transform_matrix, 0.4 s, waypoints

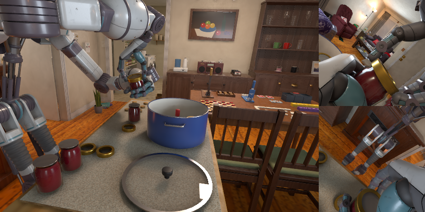R 598 0 293, 16 22 -96, -99 1 -16, 63, tips 22 17 153, 35 100 155, 9 99 154. L 585 -16 218, -59 -76 -29, -79 61 2, 30, tips 20 -28 153, 33 -85 154, 8 -71 153. Base. Camera 838 -847 442, -13 94 -32, 99 15 4
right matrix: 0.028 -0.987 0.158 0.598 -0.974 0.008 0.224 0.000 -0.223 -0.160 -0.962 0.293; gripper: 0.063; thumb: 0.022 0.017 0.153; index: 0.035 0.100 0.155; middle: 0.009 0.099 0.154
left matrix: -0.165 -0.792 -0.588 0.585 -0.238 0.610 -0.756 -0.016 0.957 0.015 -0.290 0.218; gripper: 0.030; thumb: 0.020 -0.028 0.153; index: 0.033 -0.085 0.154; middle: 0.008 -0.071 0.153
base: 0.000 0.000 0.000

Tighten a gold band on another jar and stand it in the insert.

right matrix: -0.695 -0.701 0.160 0.597 -0.662 0.710 0.240 0.000 -0.282 0.061 -0.957 0.293; gripper: 0.048; thumb: 0.024 0.050 0.146; index: 0.032 0.083 0.153; middle: 0.008 0.086 0.151
left matrix: -0.159 -0.863 -0.479 0.590 -0.235 0.504 -0.831 -0.020 0.959 -0.020 -0.283 0.218; gripper: 0.015; thumb: 0.023 -0.037 0.152; index: 0.033 -0.082 0.154; middle: 0.009 -0.067 0.152
